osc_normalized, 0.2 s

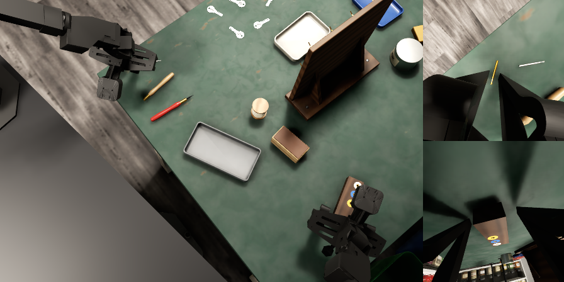R 449 -338 16, 46 20 -86, -35 94 4, 66. L 382 265 12, 14 9 -99, 49 -87 -1, 15. Camera 157 -232 1005, 21 21 -95, 69 -72 -1

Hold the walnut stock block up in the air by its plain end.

[0.001, -0.002, 0.000, 0.000, 0.000, 0.000, -0.71, 0.000, 0.000, 0.000, -0.002, -0.003, -0.001, 0.65]
